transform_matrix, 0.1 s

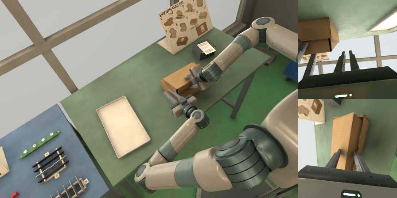R 598 -8 963, 58 1 -81, -81 -1 -58, 54. L 582 150 1002, 96 3 -26, -3 100 -2, 16. Base. Camera 21 477 1869, 55 -21 -81, -51 -85 -13
right matrix: 0.014 -0.813 0.582 0.598 -1.000 -0.012 0.006 -0.008 0.002 -0.582 -0.813 0.963; gripper: 0.054
left matrix: -0.261 -0.032 0.965 0.582 -0.026 0.999 0.026 0.150 -0.965 -0.018 -0.262 1.002; gripper: 0.016
base: 0.000 0.000 0.000

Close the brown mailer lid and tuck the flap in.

right matrix: 0.014 -0.944 0.330 0.586 -1.000 -0.014 0.003 -0.008 0.002 -0.330 -0.944 0.965; gripper: 0.070
left matrix: -0.260 -0.033 0.965 0.581 -0.026 0.999 0.027 0.151 -0.965 -0.018 -0.261 1.002
